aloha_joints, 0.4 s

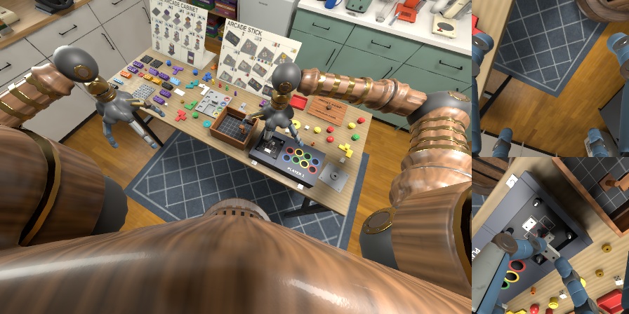R joints 42 78 -95 129 78 -97 110, 488 -101 922, -1 -6 -100, 92 -39 1, 24, tips 0 -21 179, 132 0 168, 0 22 179, -136 0 166. L joints 95 80 -89 136 83 -98 91, 416 456 968, 0 0 -100, -64 -77 0, 195, tips 0 110 179, 110 0 179, 0 -110 179, -110 0 179. Torso joints 299. Base. Camera 84 18 1523, 41 4 -91, 11 -99 1
[1.660, 1.393, -1.557, 2.380, 1.454, -1.713, 1.586, 1.00, 0.000, 0.110, 0.179, 0.110, 0.000, 0.179, 0.000, -0.110, 0.179, -0.110, 0.000, 0.179, 0.739, 1.358, -1.655, 2.252, 1.362, -1.689, 1.918, 0.12, 0.000, -0.021, 0.179, 0.132, 0.000, 0.168, 0.000, 0.022, 0.179, -0.136, 0.000, 0.166, 0.299, 0.000, 0.000, 0.000]

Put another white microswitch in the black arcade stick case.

[1.661, 1.392, -1.559, 2.380, 1.452, -1.712, 1.586, 1.00, 0.000, 0.110, 0.179, 0.110, 0.000, 0.179, 0.000, -0.110, 0.179, -0.110, 0.000, 0.179, 0.724, 1.333, -1.768, 2.239, 1.284, -1.607, 1.952, 0.05, 0.000, -0.018, 0.178, 0.132, 0.000, 0.168, 0.000, 0.019, 0.177, -0.138, 0.000, 0.164, 0.300, 0.000, 0.000, 0.000]
